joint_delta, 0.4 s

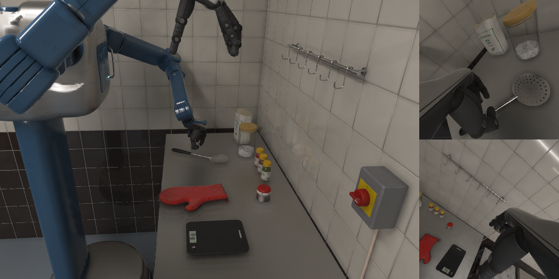R joints 88 80 -46 123 88 -98 40, 553 -441 686, 0 0 -100, 100 0 0, 136, tips 21 -15 175, 30 148 177, 6 149 178, -18 150 173, -40 147 146. L joints 66 38 -108 112 36 -98 147, 583 221 57, 0 -2 -100, -49 -87 1, 13, tips 24 -42 155, 25 -91 156, 9 -61 106, -14 -57 94, -31 -56 85. Torso joints 666. Camera 488 -1302 804, 9 90 -42, 100 -9 2

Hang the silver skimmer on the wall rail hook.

R500500500500500501500500 L492498503491498501503501t501500500i500500500m500500500r500500499l501500500
